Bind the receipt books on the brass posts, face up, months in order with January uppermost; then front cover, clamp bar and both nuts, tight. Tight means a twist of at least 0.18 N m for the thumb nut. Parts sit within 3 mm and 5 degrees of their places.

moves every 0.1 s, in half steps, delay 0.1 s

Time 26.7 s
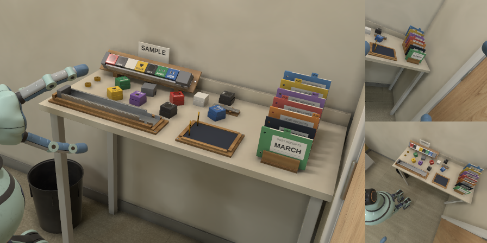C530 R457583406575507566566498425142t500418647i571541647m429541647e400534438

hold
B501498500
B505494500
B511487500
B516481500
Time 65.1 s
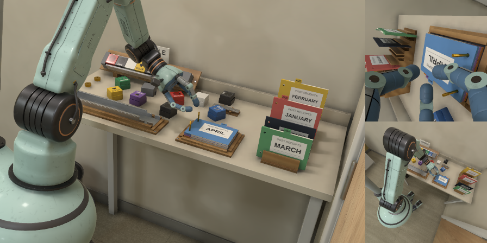C530 R521646535572552453478580555020t500482647i515509646m485510646e458546513

R576488456554530472500
R576488456555530470500
R573490455553530471500
R575492454554530472500
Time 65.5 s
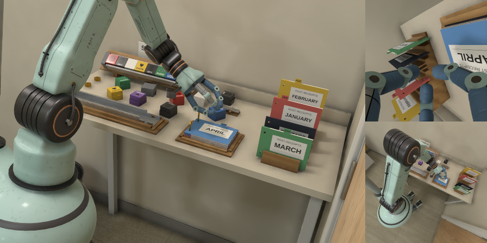C530 R538644525573554458509552585020t500482647i515509646m485510646e462543505

R572504458549526476500
R567518462541522479500
R558538467532518482500
R549552472523512488500
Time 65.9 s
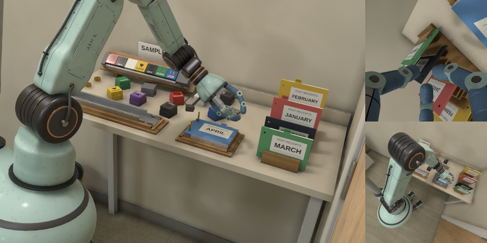C530 R553644516575555463534516593020t500482647i515509646m485510646e467543501

R539552478516508492500
R528540484511506494500
R514522491
hold
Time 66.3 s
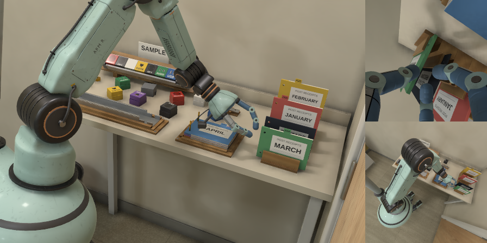C530 R562654511576555465542501591020t500482647i515509646m485510646e476549503

hold
hold
R508506497
R517512494
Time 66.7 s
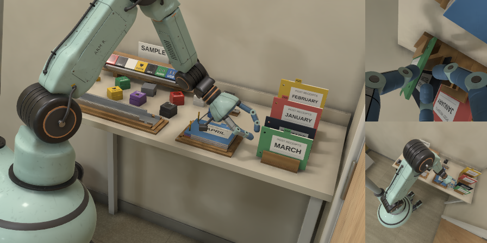C530 R563655511576555465542500591020t500482647i515509646m485510646e476550503

R528518488
R531522485
R527522486
R519514489
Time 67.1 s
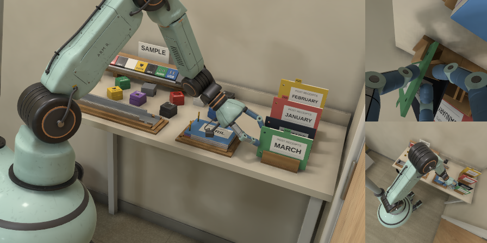C530 R568660508576555465542500591020t500482647i515509646m485510646e480553504

R510508492
hold
hold
Rt500505500i496498500m504497500
hold
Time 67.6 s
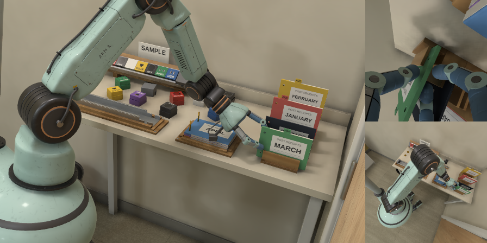C530 R570661507576555465542500591020t500482647i515509646m485510646e483555504

Rt500506500i496498500m504497500
Rt500506500i496498500m504497500
Rt500500499i496497500m504497500
Ri496497500m500500499
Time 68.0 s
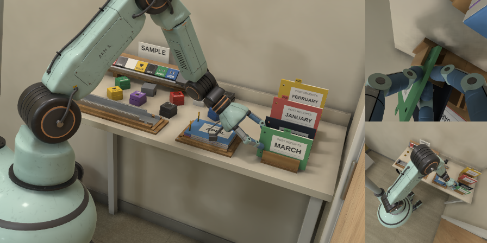C530 R570661507576555465542500591010t500487648i512507647m489507647e483555504

Rt500500499i495496499m499500499
Ri495496500
Rt500511495i488493492m513492493
Rt500521488i478486481m525486483
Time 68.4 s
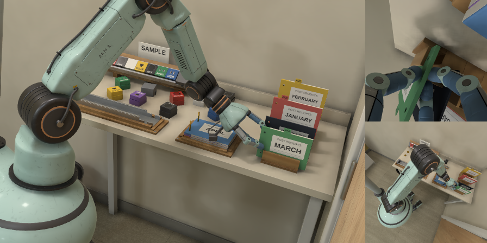C530 R570661507576555465542500591009t500486647i508505648m489507646e483555504

Rt500528482i472482472m531482475
Ri473482474m528483475
Rt500525484i472482474
Rm527483476
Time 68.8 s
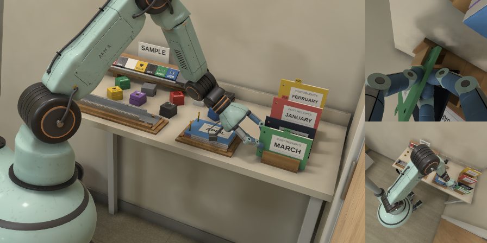C530 R570661507576555465542500591000t500488646i505504645m495504644e483555504

hold
R498498501
R491486505
R478470510
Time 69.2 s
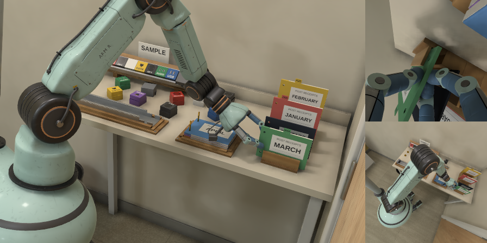C530 R570661507576555465542500591000t500488646i505504645m495504644e482554504

R460452518
R442438527
R420444537
R405456544
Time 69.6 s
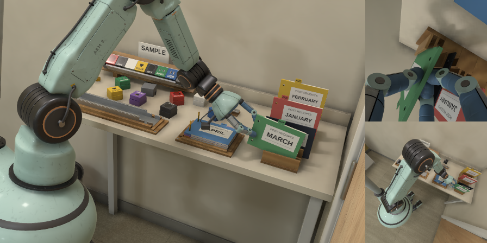C530 R562651511576555465542500591000t500488646i505504645m495504644e474547502

R413468541496500501500
R431478533491500505500
R447488529481498511500
R455494529467496516500
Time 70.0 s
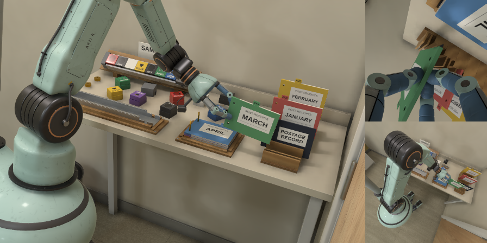C530 R544644519575555464541503591000t500488646i505504645m495504644e463541501

R459502529452494526500
R462506530439492532500
R466510529430490535500
R469512528428490536500
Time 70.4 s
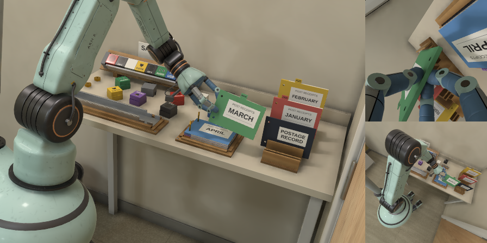C530 R535643525568553449533540585000t500488646i505504645m495504644e463545508

R473512525432490535500
R474512524435490533500
R476514521437492533500
R474516522437492533500
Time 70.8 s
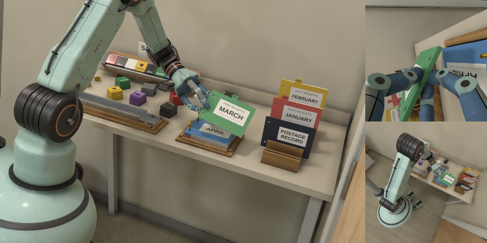C530 R528645530560539430510583555000t500488646i505504645m495505644e465557522

R475518519442492529500
R478522516455492522500
R481528513469494515500
R484530510484498508500
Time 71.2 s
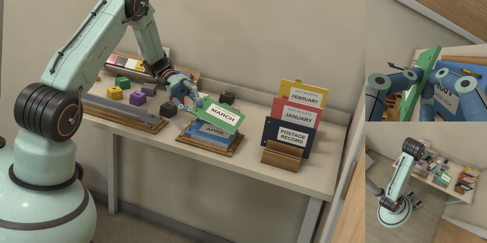C530 R523649534558520421488598516001t500488646i505504645m495505644e466569533

R489528506
R492522503
R494514502500500500500
R498506501
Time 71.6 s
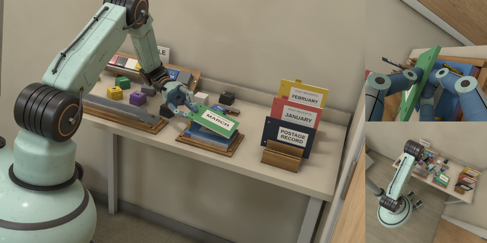C530 R520655536558517420484598509001t500488646i505504645m495505644e466575537

hold
hold
hold
R499504498499500498500
R497506499499502496500
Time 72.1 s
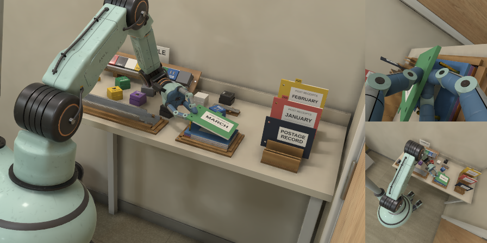C530 R520655536558517420484598509001t500488646i505504645m495505644e466576537

R497508499
R500508500
R500510500
R500510500
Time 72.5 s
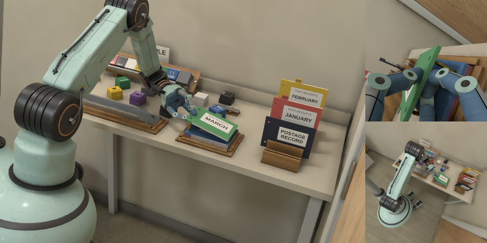C530 R520657535557515420486599508001t500488646i505504645m495505644e467577538

R500510500503500501500
R500512500505500507500
R500512500510500511500
R500510500515500512500
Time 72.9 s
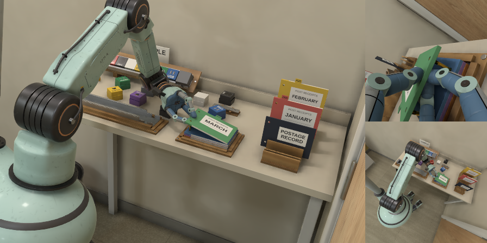C530 R519659535557518420483598510000t500488646i505504645m495505644e467578538

R502506499510500509500
R502502499504500505500t500525484
hold
hold
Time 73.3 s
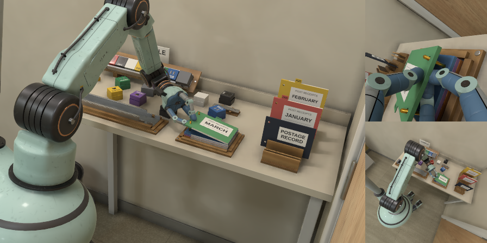C530 R520661535556527421477596516001t500489646i505505645m495505644e467575536

R500500500i473482474
Rt500518489i480486482m520487484
Rt500506497i495495495m505495496
Rt500497501i507502501m493502502
Rt500496501i508503501m492502502
Rt500496501i508502501m492502502
Ri506502501m494502502
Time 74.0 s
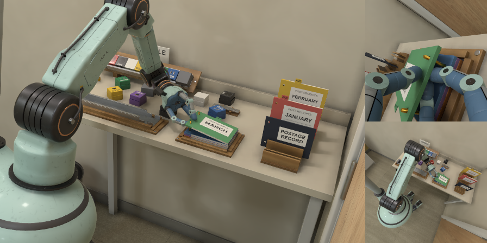C530 R519661536556527421477596517010t500485647i511507646m490506646e467575536

Rt500499500i502501501m495502502
R498502501503500501500t500498500i502501500m493504501
R486506507515498501500
R472508516525494500500m494505501
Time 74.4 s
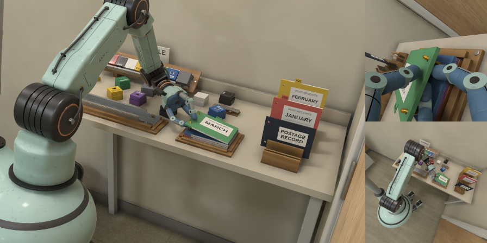C530 R519661536556529422477595519018t500483647i515508647m485506646e467575536

R469506515522490503500m496506501
R476504511515488507500m498506501
R489500504m500505501
R496500501503498503500m502501500
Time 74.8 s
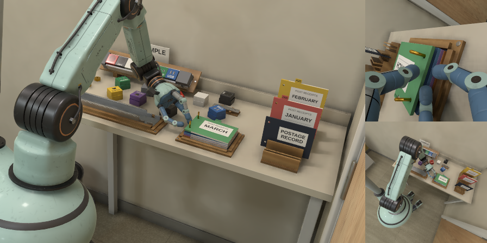C530 R514663539560541431473591531023t500482647i515509646m481511647e462568533

R498500501m503498500
hold
R500500500
Rm501498499
R498488501502500499500
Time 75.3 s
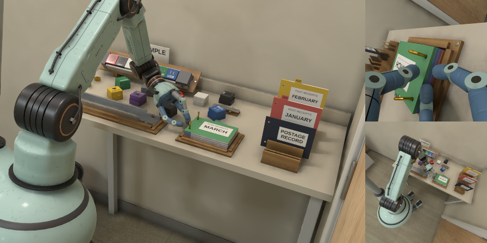C530 R513663539560542432472591531021t500482647i515509646m483510647e462566533

R496466501503500497500
R498444505510502492500
R505426509516504486500
R530428513524506479500
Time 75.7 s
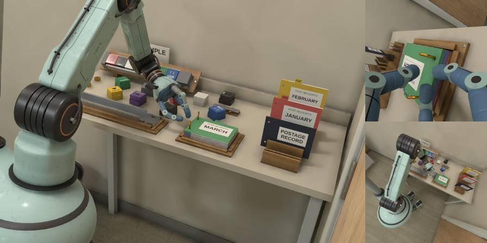C530 R513656539561543433475590535020t500482647i515509646m484509646e460561529

R564446518536508468500
R588466520542510464500
R597474523545510461500
R597476523547508458500
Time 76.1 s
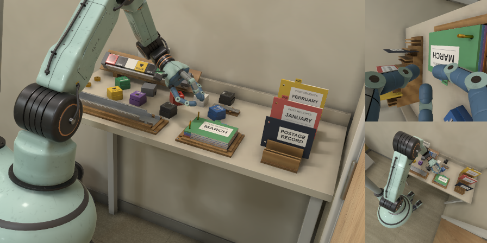C530 R525644543566545440496582557020t500482647i515509646m484509646e461555523

R600478524547508458500
R597478523547508460500
R600478524549508459500
R597480523545508461500
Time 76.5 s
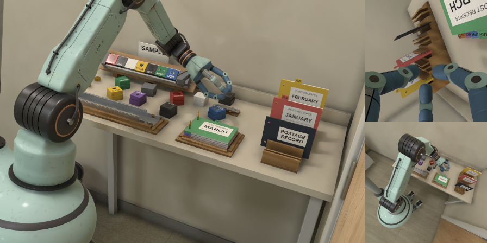C530 R547639548575543450523554581020t500482647i515509646m484509646e467557521

R597484523544508461500
R596492519540506464500
R588504514532504472500
R574510510524504479500
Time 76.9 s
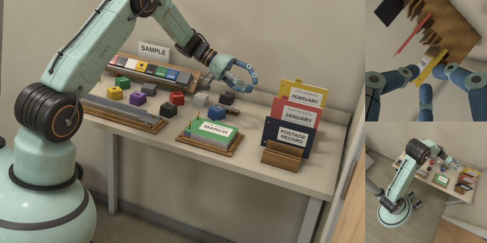C530 R568635553583535458539517591020t500482647i515509646m484509646e475563522

R558512507516502486500
R536510504507500491500
R515506501503500497500
hold
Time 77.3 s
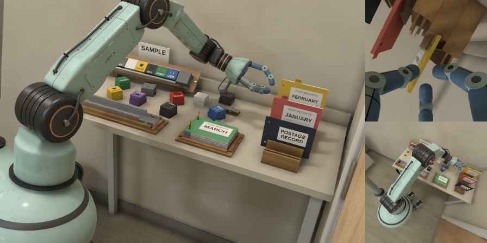C530 R581637555586531460542501591020t500482647i515509646m484509646e481570524

R498500501
hold
hold
R509502497
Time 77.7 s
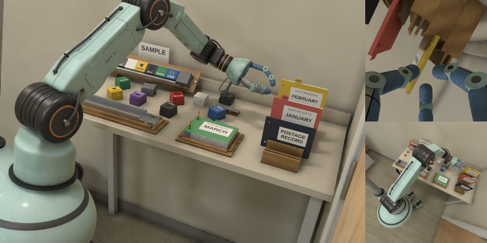C530 R581637555586531460542500591020t500482647i515509646m484509646e481570524

R520506491
R531512485
R536514483
R533512484
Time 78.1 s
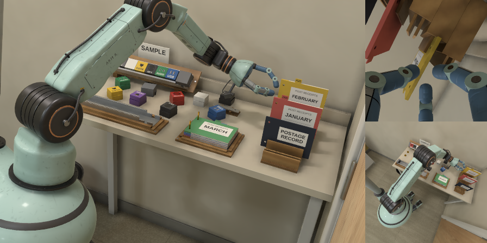C530 R585638553586531460542500591020t500482647i515509646m484509646e483572523

R524508489
R513504493
hold
hold
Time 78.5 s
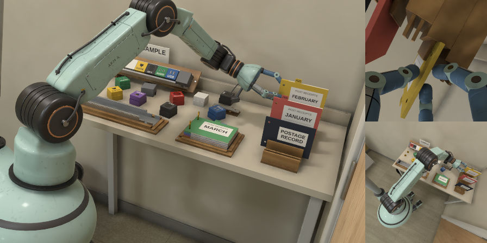C530 R590640551586531460542500591020t500482647i515509646m484509646e486574523

Rt500506499i496498500m504498500
hold
Rt500505500i496498500m504498500
Rt500504500i496497500m504498500
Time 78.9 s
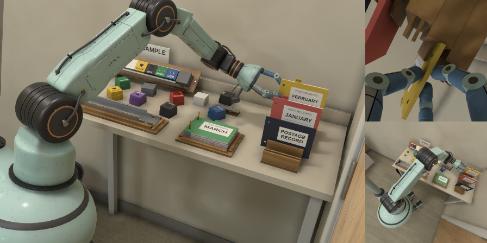C530 R590640550586531460542500591013t500487646i513507647m487507646e486574523

Rt500499500i496497500m504498500
Ri500499500m505497500
Rm505497499
Rm505497500
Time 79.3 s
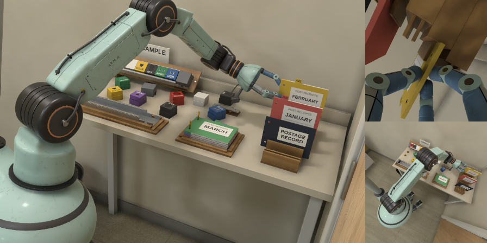C530 R590640550586531460542500591009t500485647i511506647m491506647e486574523

Ri499499499m501499499
Rt500511495i486492492m512492492
Rt500521488i475486482m523486481
Rt500527482i470483474m529482473
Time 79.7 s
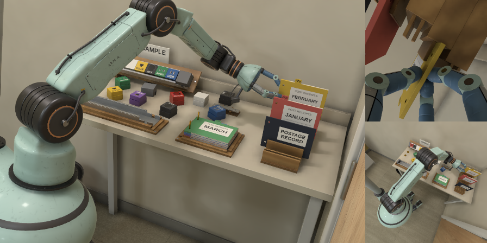C530 R590640550586531460542500591003t500487646i507504645m495504646e486574523

Rt500526483
Rt500525484
hold
hold
R486492507
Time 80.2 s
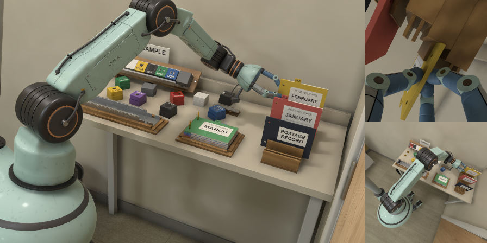C530 R590640550586531460542500591001t500488645i506504644m496504645e486574523

R465484516
R440478528
R417476536
R403480545
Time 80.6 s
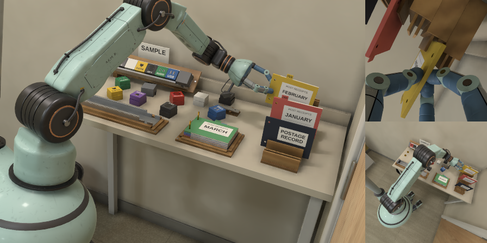C530 R580637555586531460542500591000t500488645i506504644m496504645e482571523

R401484543498500501500
R408492528489498506500
R419500510477498512500
R431510486461496520500
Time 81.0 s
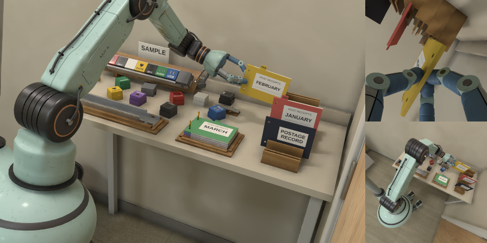C530 R560634562586532460540506591000t500488645i506504644m496504645e472565526

R436518469446494528500
R444520461442494529500
R447522459442494529500
R449522459440492530500
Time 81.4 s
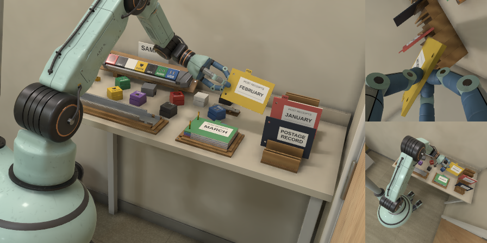C530 R546638555582531452531547583000t500488645i506504644m496504645e467562526

R449522459440492530500
R449522459443494531500
R451522458443494531500
R449522457442494529500
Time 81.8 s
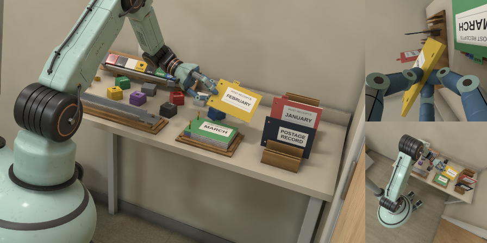C530 R535642546579527444511583555000t500488645i506504644m496504645e464561527

R447522457442494529500
R454524465450494526500
R460528472459496521500
R469532483473498514500
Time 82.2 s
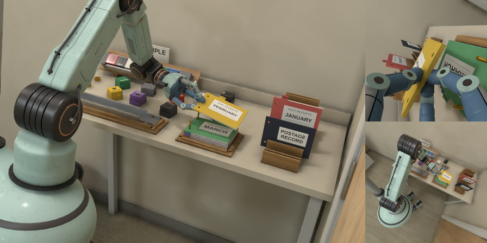C530 R524647538577519439490598518001t500488645i506504644m496504645e462563530

R477538495487500507500
R485532501494500502500
R490524501
R496512501
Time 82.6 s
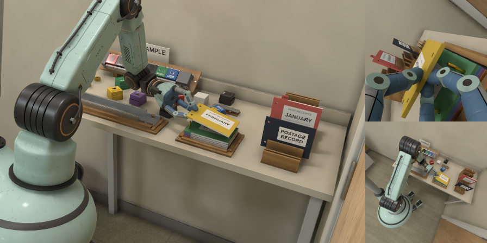C530 R520654536577516438485599508001t500488645i506504644m496504645e461568534

R498506501
hold
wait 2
R503502501502500499500
R503506503503500501500
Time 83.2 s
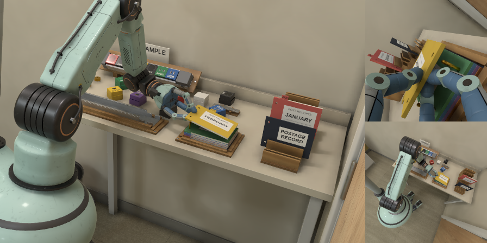C530 R519655536577517438485599508001t500488645i506504644m496504645e461569535

R501508502503500501500
R500508500
R500508500
R500510500
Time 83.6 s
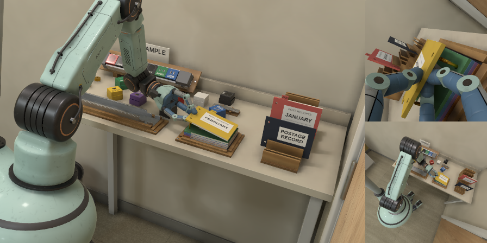C530 R520657537577518438485598510001t500488645i506504644m496504645e462570535

R500510500505500509500
R500510500512500515500
R500510500511500513500
R502512499507500508500t500524485
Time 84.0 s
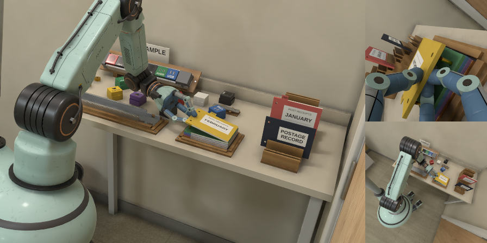C530 R520659537575525439479597514000t500488645i506504644m496504645e462568534

R502508499504500505500
R500504500
hold
Rm528482473
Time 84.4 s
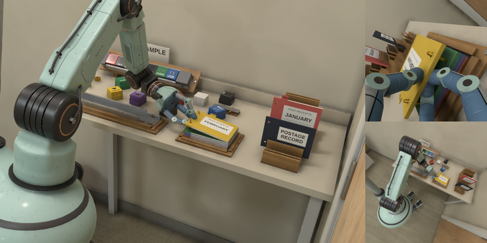C530 R519661537574530440476595517000t500488645i506504644m496504645e462567533

Rt500518489i479487483m522486481
Rt500506497i492495495m508495495
Rt500499500i501500500m499500500
Rt500498500i502501500m498501500
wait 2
R501502502501498502500t500498500i502502500m496503500
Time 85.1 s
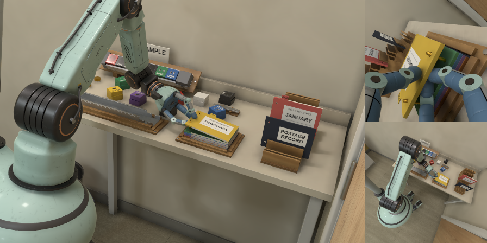C530 R519661537574530440475595517006t500485646i508505645m494504645e462567533

R491500505509498507500t500498499
R480498509517496513500m495504500
R476498511515496514500m497502501
R480498509510494511500m500500501
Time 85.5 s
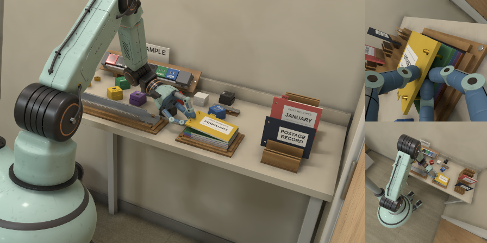C530 R517661538574538444470593523011t500482645i510507645m491507645e460563531

R489500506505496509500t500501500
Ri501500500m500500499
R500500500t500501501i503501501m496502500
Rt500500501i504501501m495502501
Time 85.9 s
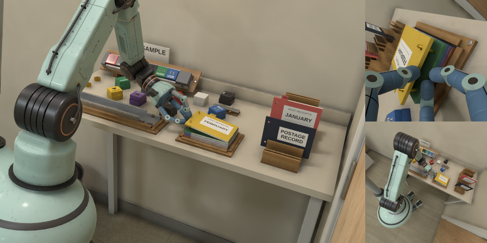C530 R515661539573545448464589526012t500483645i511507645m491507646e459559528

Rt500495501i508504501m491504501
R500494500t500494501
R500488500501496504500i505503501m494502501
R504484501509484514500
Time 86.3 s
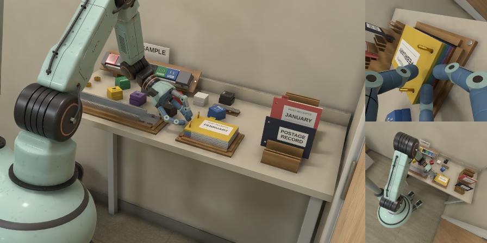C530 R515661539573545448464589526025t500479646i517510646m483510646e459559528

R509484497515474524500
R509488495516474526500
R508494497511480519500
R504508501506490511500
